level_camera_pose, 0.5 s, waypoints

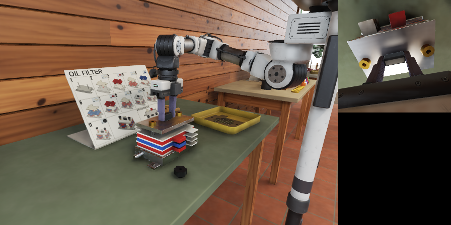R -4 216 685, 0 100 -1, 63 1 78, 44. Base. Camera 346, 0 29 96, 100 -2 0
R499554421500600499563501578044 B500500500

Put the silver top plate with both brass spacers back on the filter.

R499558421500600500563500577059
